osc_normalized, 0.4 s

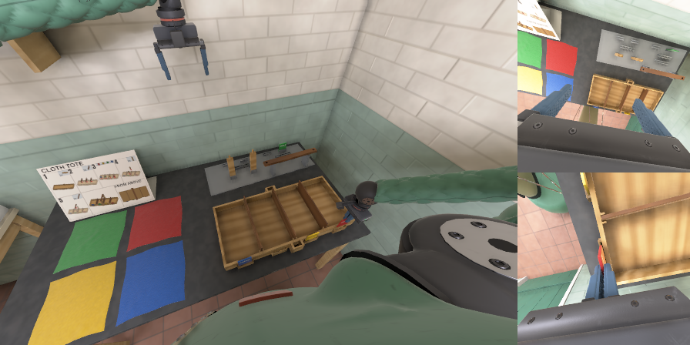R 341 -540 129, 0 0 -100, 100 -2 0, 4. L 796 -27 658, 0 0 -100, 0 -100 0, 110. Base. Head -20 48. Camera 136 -33 863, 62 -23 -75, -34 -94 0

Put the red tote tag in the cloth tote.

[0.000, -0.003, -0.064, 0.000, 0.000, 0.000, 1.00, 0.000, 0.000, 0.000, 0.000, 0.000, 0.000, -1.00, 0.000, 0.000, 0.000, 0.000, 0.000]
